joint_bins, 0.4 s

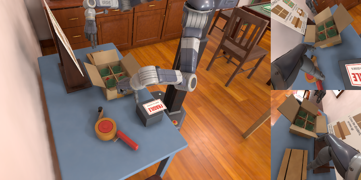R joints 44 62 -68 73 88 -81 -59, 540 -170 191, -1 0 -100, 17 99 0, 96, tips 15 -12 123, 23 102 126, 6 106 126, -10 40 66, -21 39 60. L joints 65 40 -39 88 65 -106 -65, 447 351 190, -1 0 -100, -51 86 0, 96, tips 15 12 123, 24 -106 124, 7 -106 125, -10 -40 66, -21 -39 59. Torso joints 628. Base. Camera 619 900 825, -25 -65 -72, -95 29 7

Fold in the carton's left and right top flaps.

120 130 129 115 129 129 123 255 128 128 128 128 128 128 128 128 128 128 128 128 128 128 128 123 132 127 118 127 133 127 255 128 128 128 128 128 128 128 128 128 128 128 128 128 128 128 128 65 116 129
